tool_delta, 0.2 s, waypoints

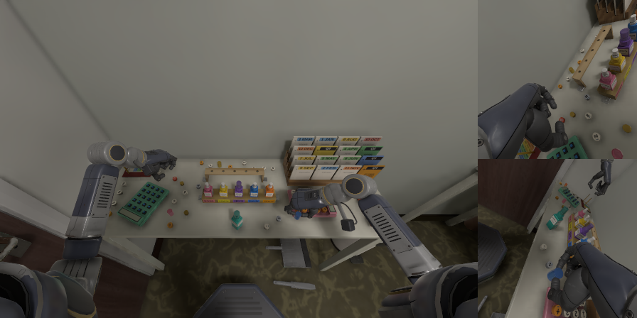R 214 608 272, 0 100 0, -97 0 23, 6, tips 18 31 106, 19 61 108, 7 43 69, -9 40 61, -21 39 55. L -278 539 410, 0 100 0, -49 0 -87, 14, tips 17 -26 106, 17 -68 108, 7 -43 74, -10 -40 65, -22 -39 59. Base. Head 0 48. Camera 693, 0 74 67, 100 0 0

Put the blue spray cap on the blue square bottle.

R448607451500500535494t501508496i501490495m500500495r500500497l500501497 L500499501500500500501t500500500i501500500m500500498r500500500l501500500 B500500500 E500500
